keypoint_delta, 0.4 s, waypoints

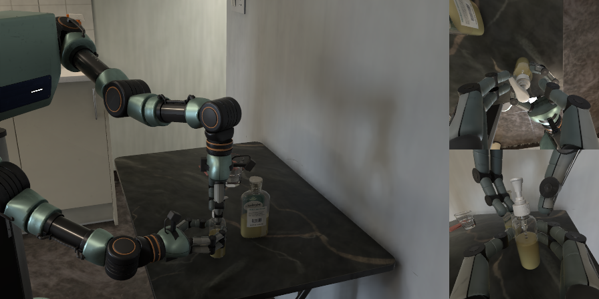R -21 581 967, 81 5 58, 58 10 -81, 33, tips 0 -23 145, 12 26 146, -12 29 146. L -13 534 968, -3 100 -3, 6 -3 -100, 47, tips 0 33 146, 12 -31 147, -12 -31 147. Camera 1427, 0 36 93, 100 -1 0

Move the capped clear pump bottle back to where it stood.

R500500500509501489492498512t500525489i500477492m500480494 L500500500499501514502500485t500491500i500508500m500508500
